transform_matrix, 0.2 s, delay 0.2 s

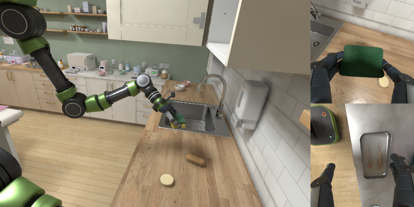R 600 -220 945, 0 0 -100, 100 0 0, 126, tips 0 -75 146, 12 74 147, -12 74 147. L 698 344 1160, 69 18 -70, 25 -97 0, 78, tips 0 48 145, 12 -47 146, -12 -47 147. Camera 703 -383 1568, -14 90 -42, 98 18 5
right matrix: 0.000 1.000 -0.003 0.600 1.000 0.000 -0.001 -0.220 -0.001 -0.003 -1.000 0.945; gripper: 0.126; thumb: 0.000 -0.075 0.146; index: 0.012 0.074 0.147; middle: -0.012 0.074 0.147
left matrix: 0.682 0.251 0.687 0.698 0.177 -0.968 0.178 0.344 0.710 0.000 -0.704 1.160; gripper: 0.078; thumb: 0.000 0.048 0.145; index: 0.012 -0.047 0.146; middle: -0.012 -0.047 0.147

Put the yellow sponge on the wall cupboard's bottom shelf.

right matrix: 0.000 1.000 -0.001 0.600 1.000 0.000 -0.001 -0.220 -0.001 -0.001 -1.000 0.945
left matrix: 0.623 0.230 0.748 0.697 0.135 -0.973 0.187 0.321 0.771 -0.015 -0.637 1.278; gripper: 0.064; thumb: 0.000 0.046 0.145; index: 0.012 -0.046 0.146; middle: -0.012 -0.045 0.147
